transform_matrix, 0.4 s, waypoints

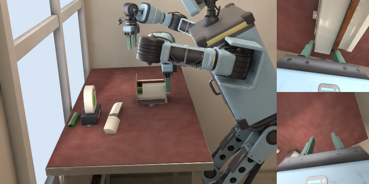R 478 -444 1066, 1 1 -100, -41 -91 -1, 56. L 308 -32 953, 0 3 -100, -1 -100 -3, 60. Base. Camera 419 1662 1556, 2 -94 -34, -100 0 -5
right matrix: 0.913 -0.407 0.007 0.478 -0.407 -0.913 0.011 -0.444 0.002 -0.013 -1.000 1.066; gripper: 0.056
left matrix: 1.000 -0.011 -0.002 0.308 -0.011 -1.000 0.028 -0.032 -0.003 -0.028 -1.000 0.953; gripper: 0.060
base: 0.000 0.000 0.000

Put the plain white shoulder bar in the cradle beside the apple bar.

right matrix: 0.913 -0.407 0.007 0.478 -0.407 -0.913 0.010 -0.444 0.002 -0.013 -1.000 1.066
left matrix: 1.000 -0.011 -0.003 0.287 -0.011 -1.000 0.008 -0.032 -0.003 -0.008 -1.000 0.953
